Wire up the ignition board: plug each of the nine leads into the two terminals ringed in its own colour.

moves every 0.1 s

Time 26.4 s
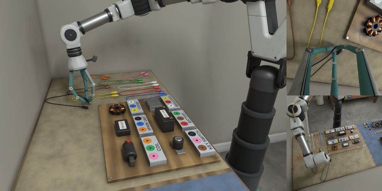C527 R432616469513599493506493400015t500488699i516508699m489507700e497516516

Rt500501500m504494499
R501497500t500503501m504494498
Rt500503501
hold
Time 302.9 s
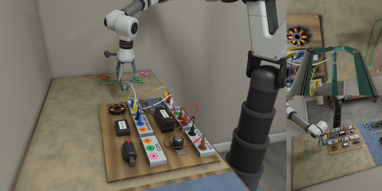C527 R474609484490599511531493595007t500491699i508505699m490507699e521504548

R503490496499500499500
R505480493497500497500
R507467488493500492500
R509460484489500486500
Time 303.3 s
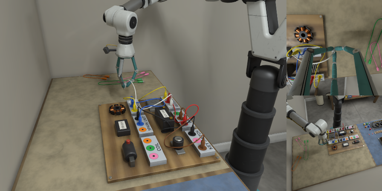C527 R476603481495600507531495595007t500491699i508505699m490507699e522503549

R511459477484500481500
R514466470481500477500
R514485468481500478500t500514495i481490491m518488492
R514506469484500481500
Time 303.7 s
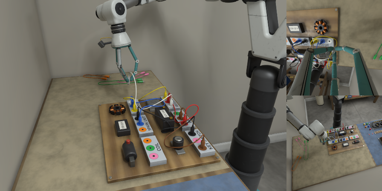C527 R481594471519597487531507595007t500491699i507505699m490506699e522503549

R512520475488500487500t500513495i483490492m516489492
R510524481492500492500
R508521487
R507516491
